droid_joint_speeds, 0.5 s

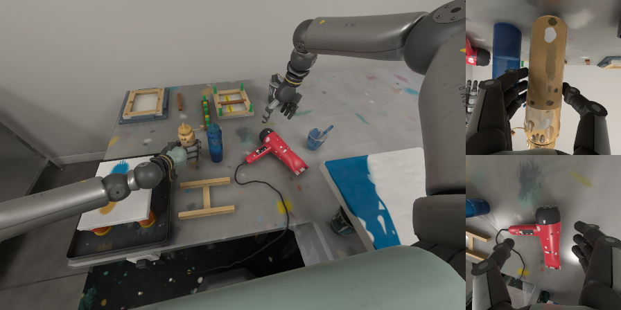R joints 114 31 -134 66 -59 37 -162, 673 -304 175, 5 16 -99, 36 -92 -14, 100, tips 0 -60 145, 23 58 147, 0 58 147, -23 58 147. L joints 63 48 -97 112 8 -36 -17, 634 57 118, 78 -47 -40, 52 86 1, 50, tips 0 36 145, 23 -31 147, 0 -31 146, -23 -28 146. Torso joints 665. Base. Camera 131 -15 646, 62 -12 -78, -19 -98 0

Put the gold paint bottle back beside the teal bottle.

[0.00, 0.00, 0.00, -0.01, 0.00, 0.00, 0.00, 0.20, 0.000, 0.000, 0.000, 0.000, 0.000, 0.000, 0.000, 0.000, 0.000, 0.000, 0.000, 0.000, -0.06, -0.06, -0.02, -0.10, 0.07, 0.05, -0.05, 0.59, 0.000, 0.017, 0.002, 0.000, -0.012, 0.002, 0.000, -0.012, 0.002, 0.000, -0.012, 0.002, 0.000, 0.000, 0.000, 0.000]
